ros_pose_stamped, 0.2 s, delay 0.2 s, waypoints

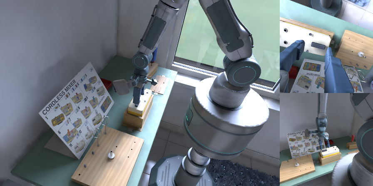R 444 34 957, 0 6 -100, 13 99 6, 62. Base. Camera 351 767 1661, 8 -75 -66, -97 -20 10
pose: {position: {x: 0.4439, y: 0.0343, z: 0.9569}, orientation: {x: -0.063, y: -0.998, z: -0.030, w: 0.002}}
gripper: {position: 0.0621}
base: {forward: 0.0000, left: 0.0000, turn_left: 0.000}

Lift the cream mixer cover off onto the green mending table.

pose: {position: {x: 0.4449, y: 0.0343, z: 0.9557}, orientation: {x: -0.063, y: -0.998, z: -0.033, w: 0.000}}
base: {forward: 0.0000, left: -0.0005, turn_left: 0.000}
